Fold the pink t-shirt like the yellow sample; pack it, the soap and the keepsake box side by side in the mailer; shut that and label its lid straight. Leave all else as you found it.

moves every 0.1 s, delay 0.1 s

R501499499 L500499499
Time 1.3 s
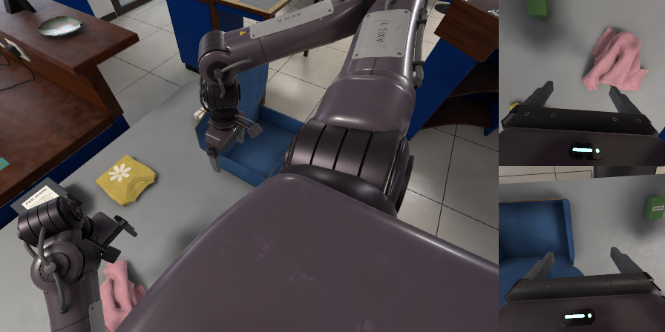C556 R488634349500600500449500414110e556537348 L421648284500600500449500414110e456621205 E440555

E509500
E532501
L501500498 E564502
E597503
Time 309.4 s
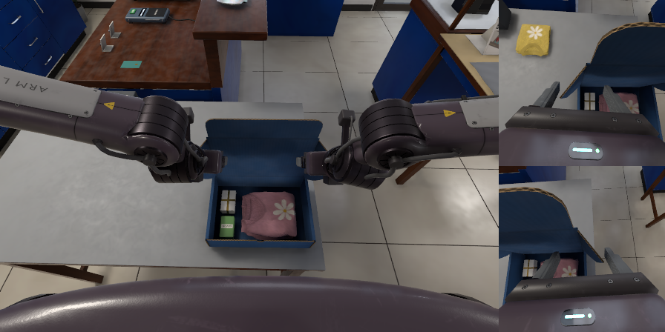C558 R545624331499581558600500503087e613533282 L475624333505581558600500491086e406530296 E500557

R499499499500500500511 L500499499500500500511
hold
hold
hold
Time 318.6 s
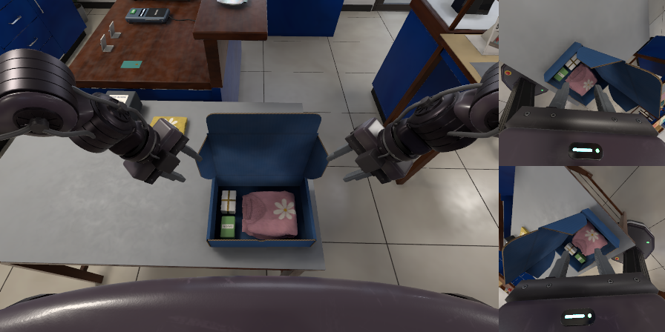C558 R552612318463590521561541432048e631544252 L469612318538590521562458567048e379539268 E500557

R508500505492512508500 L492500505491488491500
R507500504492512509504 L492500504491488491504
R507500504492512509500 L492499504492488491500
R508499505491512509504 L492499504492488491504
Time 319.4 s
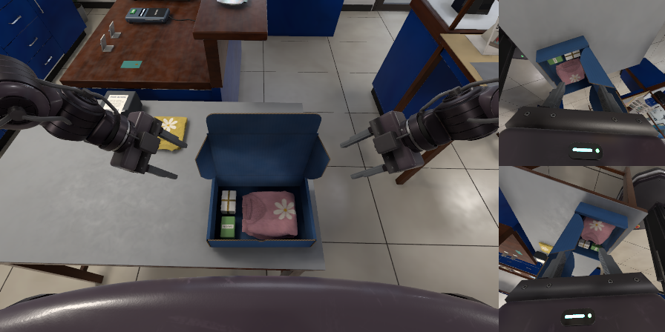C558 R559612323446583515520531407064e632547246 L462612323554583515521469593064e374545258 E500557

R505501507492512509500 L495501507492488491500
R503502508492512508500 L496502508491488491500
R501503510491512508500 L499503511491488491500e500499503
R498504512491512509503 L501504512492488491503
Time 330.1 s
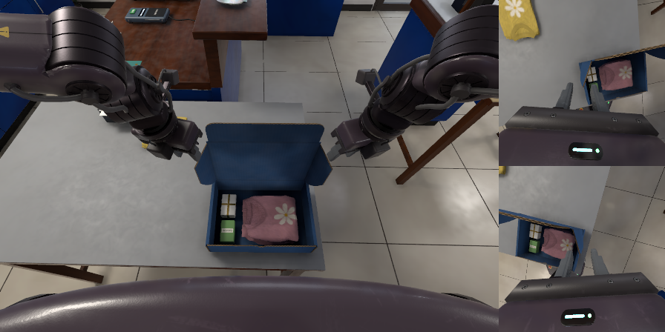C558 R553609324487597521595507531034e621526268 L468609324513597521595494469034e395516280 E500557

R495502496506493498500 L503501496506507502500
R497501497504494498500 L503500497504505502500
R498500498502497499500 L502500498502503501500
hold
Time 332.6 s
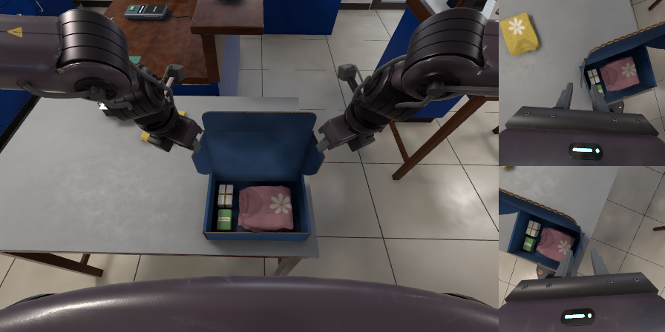C558 R547610333487595529591499542034e616524274 L467610333513595529590501457034e396517281 E500557

R495499512 L495499513 B486495500
R495499513 L495500512 B486495500
R496499513 L496500512 B486496499
R496499512 L496499511 B487496499
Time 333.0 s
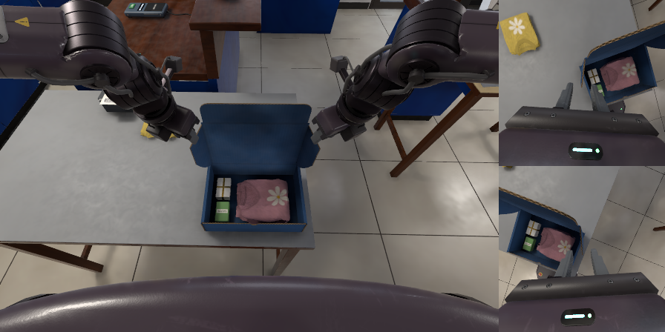C558 R546610339487595529591499542034e613523278 L465610339513595529590501457034e397517282 E500557

R495499510 L496499509 B489496500
R496499508 L497499508 B491497500
R497499507 L497499507 B492498500
R498499505 L497500506 B494498500
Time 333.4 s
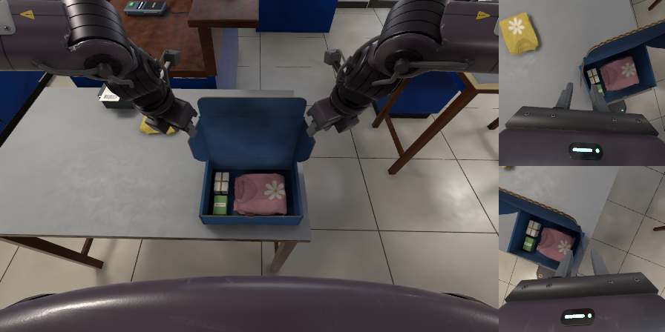C558 R544610344487595529591499542034e610523281 L463610344513595529590501457034e397518283 E500557

R498499503 L498500503 B496498500
B498499500
hold
L500499499
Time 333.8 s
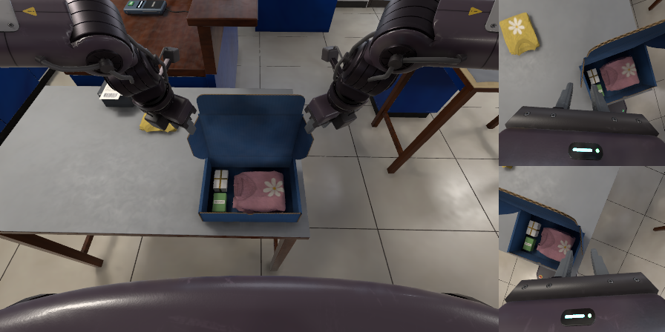C558 R543610346487595529591499542034e609523282 L463610346513595529590501457034e398518283 E500557

hold
hold
hold
hold
R500500499 L500500499
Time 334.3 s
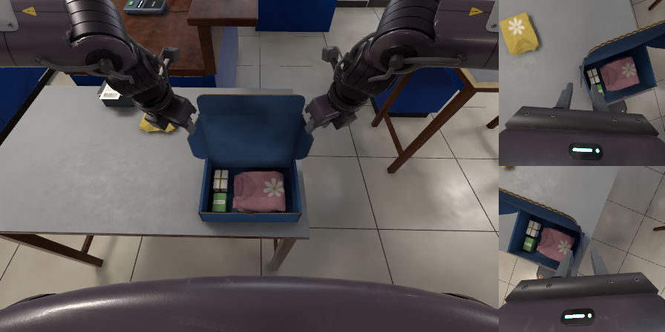C558 R543610346487595529591499542034e609522282 L463610346513595529590501457034e398518283 E500557

Re498497504 Le502497504
Re498494505 Le503494506
Re498492506 L500500499e503492507
R500501498e497491506 Le503492507
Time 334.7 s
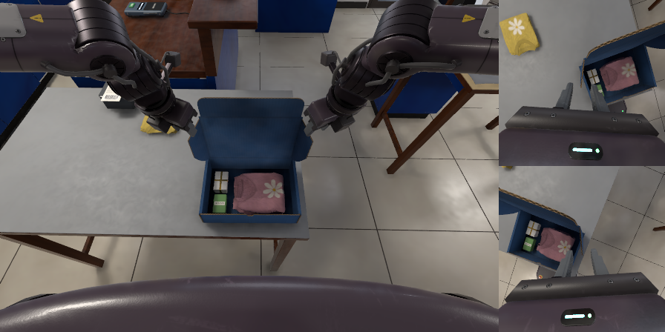C558 R543612346487595529591499542034e609523283 L463612346513595529590501457034e398519284 E500557

Re497490506 Le503491507
Re497490507 Le503490508
Re497489507 Le503489508
R500499499e497490507 Le504490508
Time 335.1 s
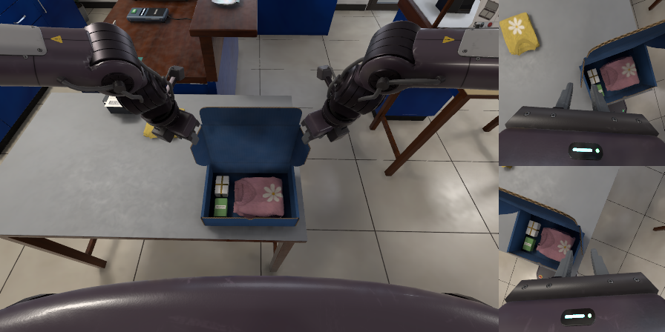C558 R543620346488595529591499542034e608526285 L463620346513595529590501457034e399522286 E500557

R500499499e497491506 Le503492507
Re497493505 L500499499e503494506
Re497495504 L500498498e503495504
R500498498 L500498498e502497503
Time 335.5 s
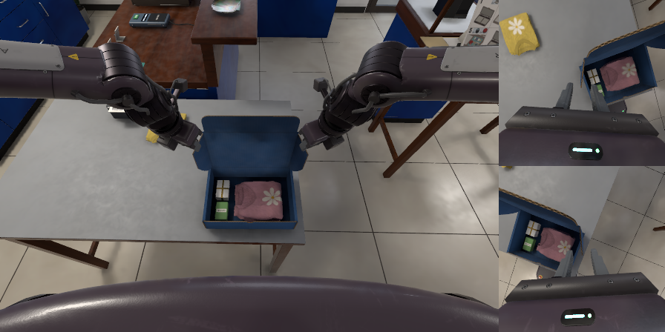C558 R543627346487595529591499542034e608530286 L463627346513595529590501457034e399525288 E500557

hold
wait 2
R500499499
hold
R499502500500500500488 L500502500500500500488
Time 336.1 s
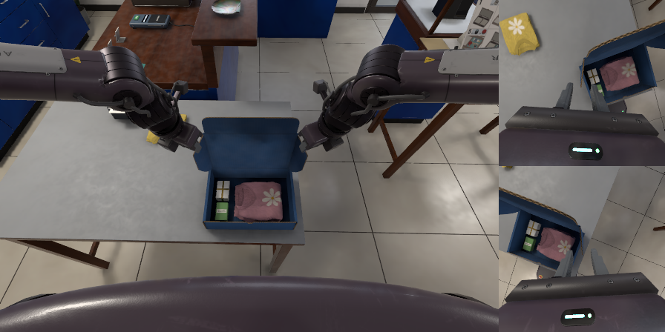C558 R543629345487595529591499542034e607530287 L463629346513595529590501457034e400526289 E500557

R498509503e498513506 L501509503e501513506
R497517505500500500480e497520509 L502517506500500500480e501523509
R497524507 L503524508e501528510
R496525508501500500474 L503526508501500500474
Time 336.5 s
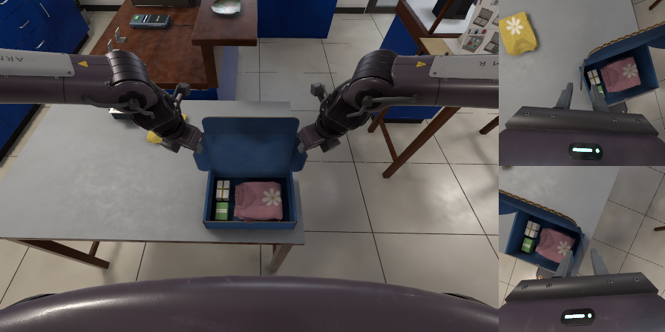C558 R542633347487595529591499542034e607534289 L463633348513595529590501457034e400531291 E500557

R496523506 L502523506
R497516503 L502515503e504515506
R499506500 L502507499500500500500
hold
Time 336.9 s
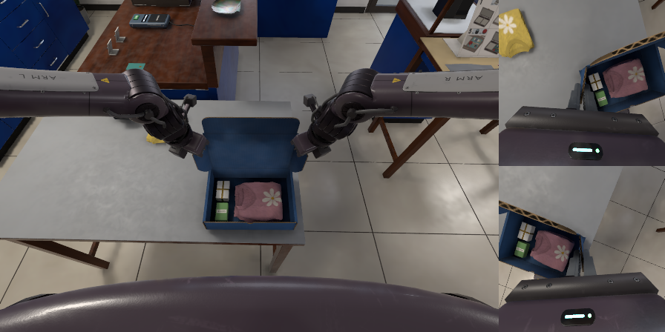C558 R541642350488595529591499542006e604539292 L464642350513595530590501457005e401539293 E500557

hold
hold
hold
R500500500
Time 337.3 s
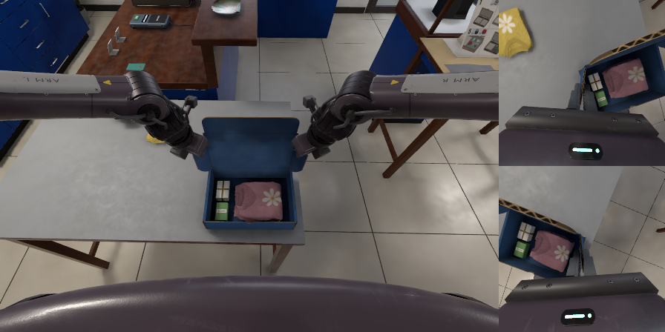C558 R541643350487595530591499542006e604540293 L465643350513595530590501457006e401540294 E500557

hold
R500499498500503500500 L500499499500498500500
R499499498500509500500 L500499499500492500500
R498499498500514501500 L501499498500486499500
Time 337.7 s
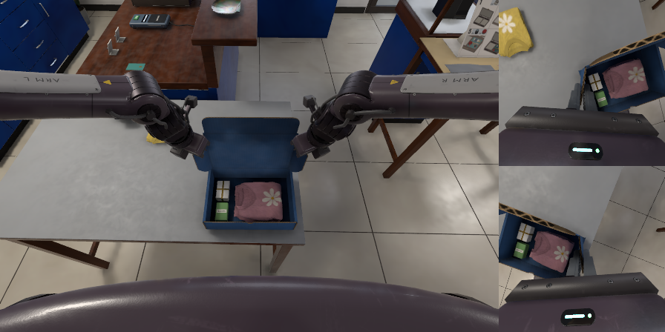C558 R541643350488595530591499542006e603540293 L465643350512595530590501457005e401540294 E500557

R498499498500517501500 L502499498500483499500
R497499497500517500500 L503499497500482500500
R495499497500517500500 L504499498500482500500
R495499498500517501500 L505499498500483500500
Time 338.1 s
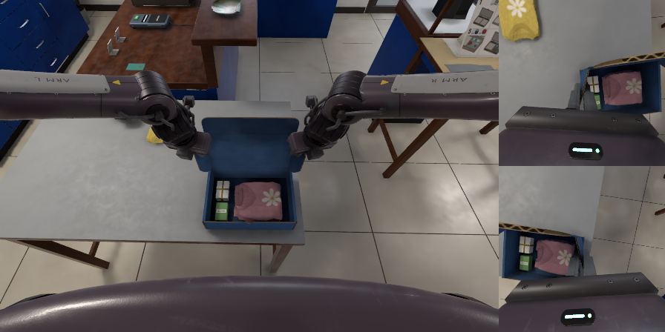C558 R540643350495595532598500518006e601541295 L466643350506595532598500481006e404541296 E500557

R494499498500517501500 L505499498501483500500
R494500498500517500500 L505499498501483499500
R495500498500516500500 L505499498500484499500
R496499498500513500500e487501507 L504500498500487500500
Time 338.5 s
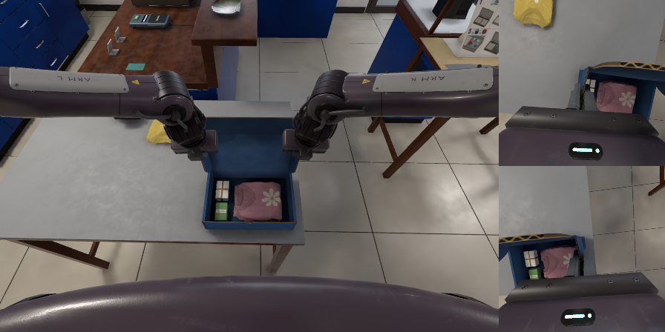C558 R538643349501595532600501495006e596543298 L468643350499594533600500504006e409543299 E500557

R497499498500507500500e490499505 L503500498500493500500
L501499499
hold
hold
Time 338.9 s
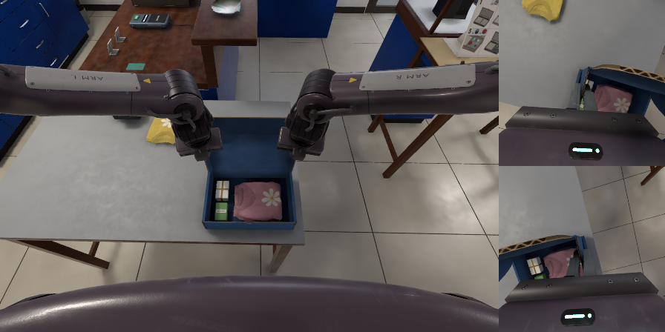C558 R536643349506595532598500480006e592543300 L469643349495595532598499519006e412544301 E500557

R500501495504500500500 L500501495503500500500
R500502490507500500500 L500502490507500500500e498499499
R500504486509500500500 L500504486509500500500
R500505486511500500500 L500505486511500500500
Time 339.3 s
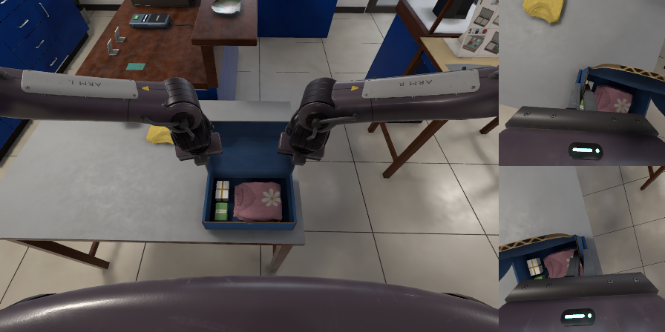C558 R536644347506592538598502480006e594543299 L469644347495592538598498519006e411544300 E500557

R500506486511500500500 L500506486511500500500
R500506486511500500500 L499506486511500500500
R500507487511500500500 L500507486511500500500
R500507487511500500500 L500508486511500501500
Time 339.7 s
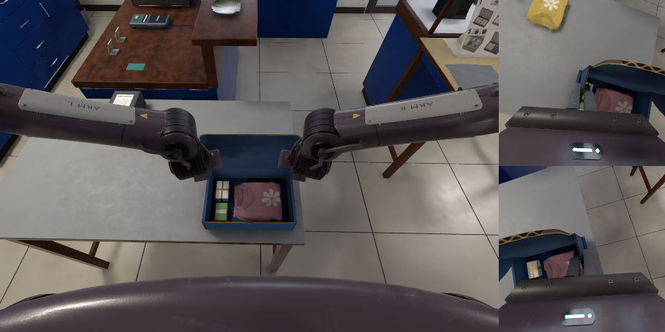C558 R536646342506586552598505481006e596546299 L469646342495586552598495518006e409546300 E500557

R500508487511500500500 L500508487511499501500
R500508488510500500500 L500508488510500500500
R500504492506500500500 L500505492506500500500
R500501497
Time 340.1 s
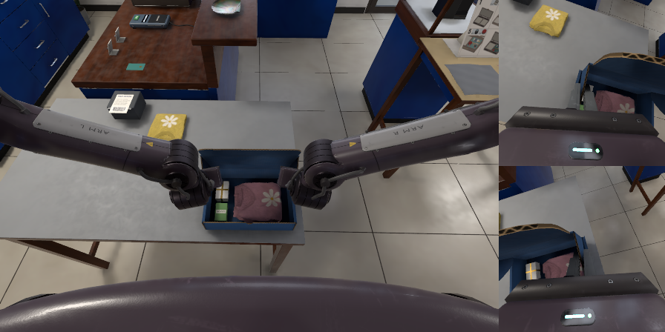C558 R536650336506575566598508482007e596551299 L469650337495575566598492517006e410551300 E500557

hold
hold
R500499500500496498497 L500500499500504502497
R500499500500492496500 L500500499500508504500e498493498
R500499499500493496500e501495499 L500499499500507503500e493496497
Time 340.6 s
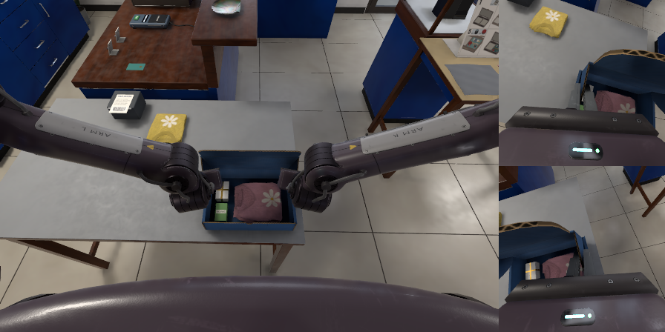C558 R536650336505575566599507485006e596550299 L469650337495575566599493515006e410551301 E500557

R499499498500496498500 L500499499500504501500
Le497500498
R500500498501500500500 L500499498501501501500
R500503495504500500500 L501502495504500500500
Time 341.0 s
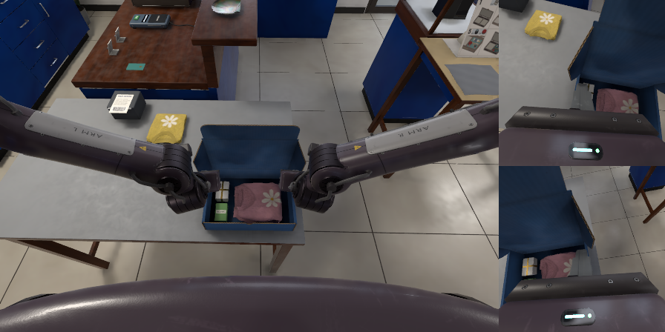C558 R536650336503575566600504491000e596549298 L469650337498575567600496508000e408550299 E500557

R499505492507500500500 L501505492506500500500
R499507490509500500500 L500508490508500500500
R500508490510500500500 L500508490510500500500
R500509490510500500500 L500509490511500500500
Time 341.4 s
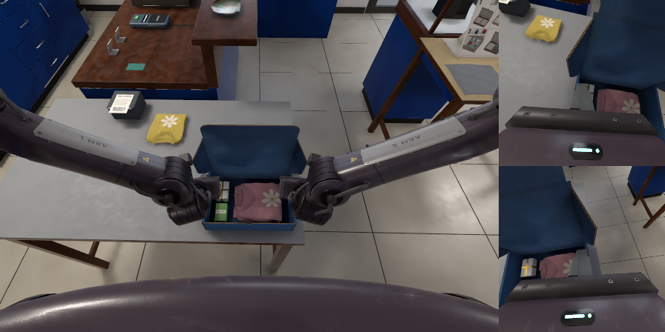C558 R536652334503568573600504492000e594551300 L469652334498569572600496507000e410552301 E500557

R501510490510500500500 L500510490511500500500
R501510491509500500500e458509514 L500509491510500500500e533508512
R500508493509500500500e460515511 L499508493508500500500e532513509
R498507494509500500500e477523504 L499508494508500500500e526518505
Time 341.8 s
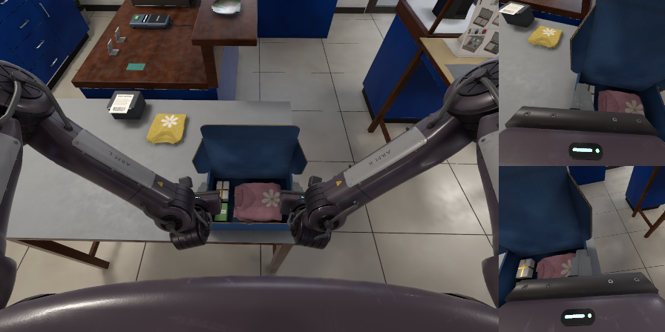C558 R536657330503557582600505492000e580553306 L469657330498556583600495506000e422554306 E500557

R499508493509500500500e487527499 L501508493509500500500e518525501
R500507493507500500500 L501507493507500500500
L501503496504500500500
hold
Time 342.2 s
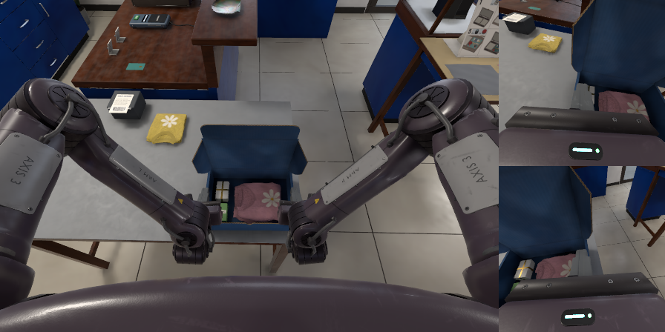C558 R536660328502546589600507494000e573564306 L469660328498546589600494505000e431563307 E500557

hold
hold
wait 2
R500499499501500500500
L501499499
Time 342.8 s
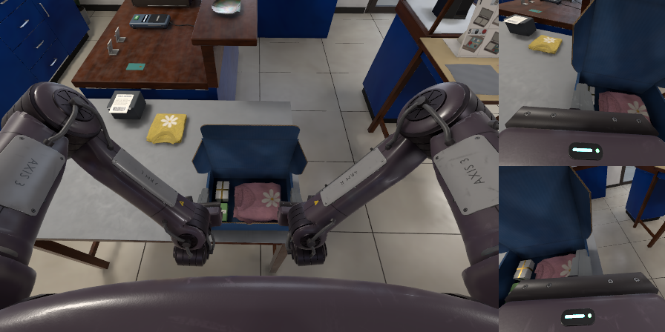C558 R536661328503546589600506494000e573564306 L469661328498545589600494505000e431564307 E500557

R500500498
hold
hold
R500497501498500500506 L500497500498500500506
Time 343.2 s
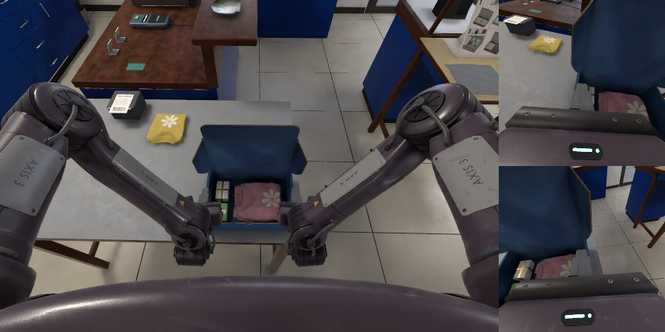C558 R536661328503545589600506494000e573564306 L469660328498545589600494505000e431564307 E500557

R500494502495500500509 L499494502495500501509
R499490504492499499500 L499491504492501501500
R499488505490499498516 L499488505490502501516
R499485506488499498500 L499485507488502501500
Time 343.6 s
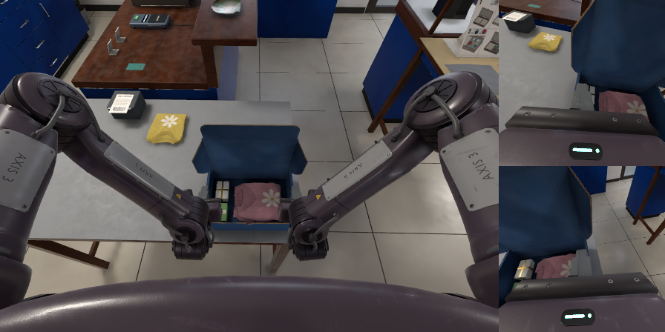C558 R536658329502551586600505494000e574558307 L469658329498551586600495505000e429558307 E500557

R500482506486499499506e500451500 L499482507486502502510e494455498
R500478505485499499500e514453494 L500478505485502502500e477461491
R499475503485499499505e533465486 L500475503485501501505e464472485
R498473503485498500500e541477482 L500473503485501500500e459482482
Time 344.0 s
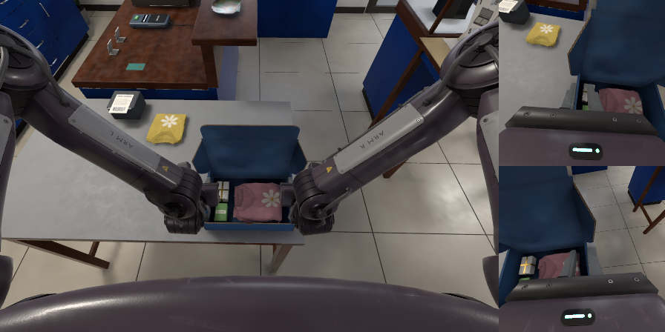C558 R536651332503568574600502495021e577541306 L468651332499568574600498503020e424541306 E500557

R500473504486498500500e540486480 L500473504486502501500e462490481
R503477505488495498500e535492481 L499477505488505502500e468494481
R505481506489491497503e531495481 L497481507490508502504e472496482
R505483507491489498500e527498482 L495483507491510502500e475498483
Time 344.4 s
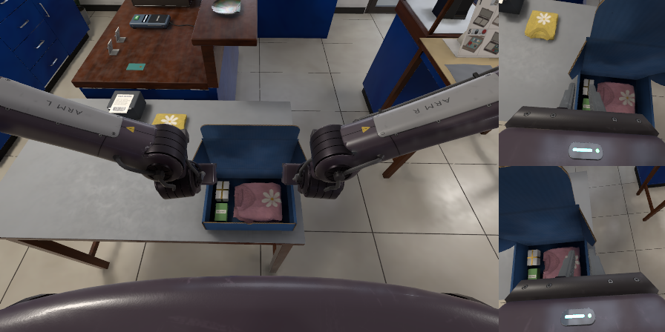C558 R536640334501582558600500499026e594533298 L468640335501582558600500499025e408535298 E500557

R505484507492489498500e523501484 L494484507492512503500e479500484
R505485506493488497500e519504486 L494486507492513503500e485498488
R506488507493487497500e515505489 L494488507493513503500
R506496507495487498500e511505492 L495494507496513502500
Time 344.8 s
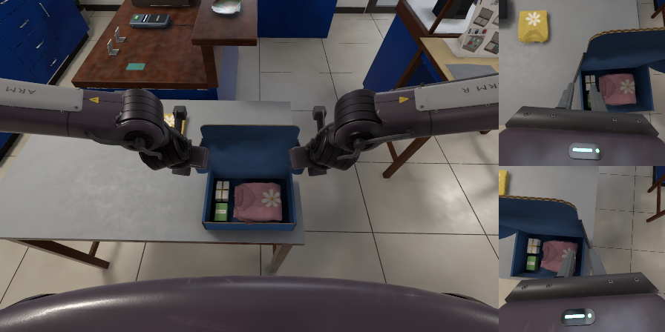C558 R539633338495588546599497517029e605533290 L466633338506589546598503481029e398534291 E500557

R506503507497487498496 L495502507497513502495
R505508508499487498500 L495508509498512502500e495509498
R503513509499489498495 L497513509499511502500e497516501
R499520510499494499500 L500521510
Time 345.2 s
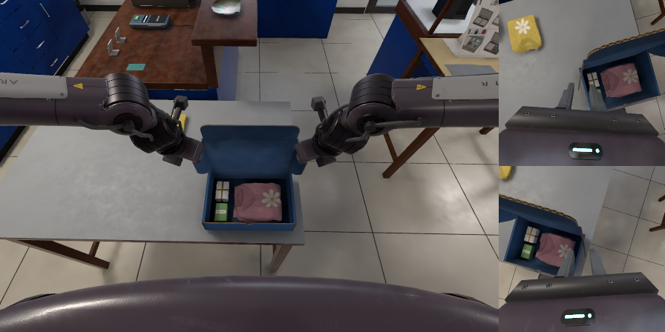C558 R541634341489591540593495536029e609535287 L464633342511591539592505462029e395535288 E500557

R497524511e494521510 L502525510500502500500
R497522508500500500495e495520508 L503522508500501500495
R499515505 L503515505
R499506502 L502506501
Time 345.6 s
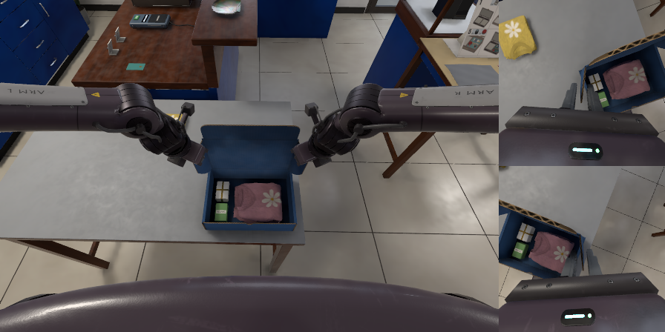C558 R540643346488592538591495542019e607541290 L464643347513592538590505456019e398540291 E500557

R499501499 L500500499
hold
hold
hold
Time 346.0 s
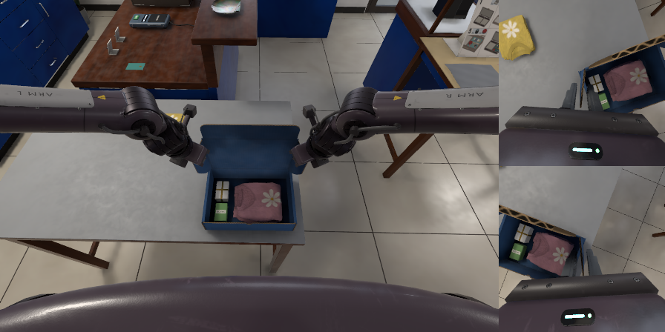C558 R540645347488592538591495541019e606542291 L465645347513592538590506456019e398541292 E500557

Le496512498
Le491524494
R500499498 Le491526494
Le493525494
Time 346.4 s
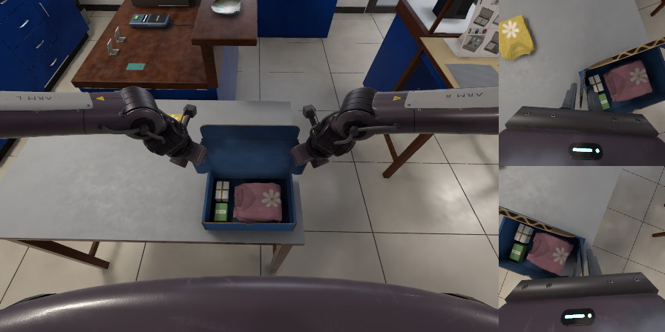C558 R540645347488592538591495541019e606542291 L465645348513592538590505456019e396547290 E500557

Le494524494
Le495527493
Le498525494
Le499524494
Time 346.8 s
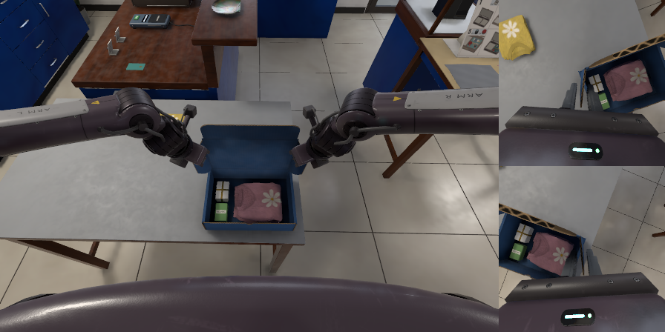C558 R540645347488592538591495541019e606542291 L465645348513592538590505456019e393558287 E500557

Le499524493
Le501524493
Le502524493
Le503523494
